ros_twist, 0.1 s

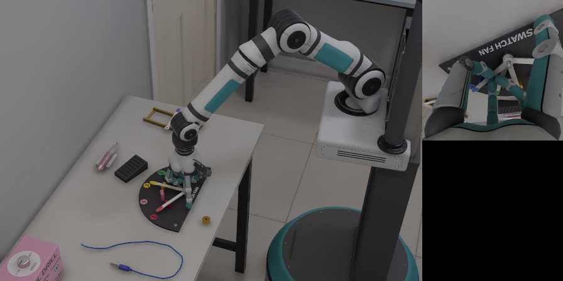R 562 318 833, 6 -9 -99, 99 12 5, 7, tips 0 -11 133, 98 -31 140, 7 11 133, -7 8 132, -97 -32 140. Base. Camera 118 1764 2300, 18 -74 -65, -97 -24 0

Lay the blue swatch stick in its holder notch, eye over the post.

twist: {linear: {x: 0.000, y: -0.003, z: 0.002}, angular: {x: 0.00, y: 0.00, z: 0.00}}
gripper: {position: 0.011}
thumb: {thumb_x: 0.000, thumb_y: -0.028, thumb_z: 0.001}
index: {index_x: 0.034, index_y: -0.015, index_z: -0.025}
middle: {middle_x: 0.014, middle_y: 0.013, middle_z: 0.002}
ring: {ring_x: -0.017, ring_y: 0.018, ring_z: 0.006}
little: {little_x: -0.035, little_y: -0.010, little_z: -0.025}
cmd_vel: {linear: {x: 0.000, y: 0.000}, angular: {z: 0.00}}
